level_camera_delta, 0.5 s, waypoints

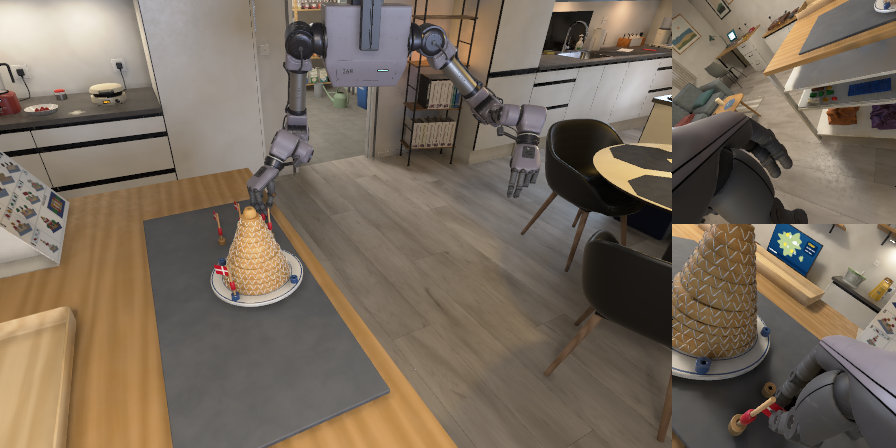R -220 628 1101, 5 99 -12, -76 -4 -65, 0, tips 15 39 124, 21 51 125, 5 50 125, -11 40 63, -27 38 56. L 549 548 1099, 0 100 0, 31 0 95, 42, tips 15 -19 124, 23 -76 125, 5 -75 125, -11 -40 66, -27 -38 59. Base. Camera 1583, 0 53 85, 100 -1 0

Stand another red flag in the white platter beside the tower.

R503465494500502500500t501511496i499494498m500496498r500500496l500501497 L500500500500500500499t500500500i500500500m500501500r500500500l500500499 B500500500
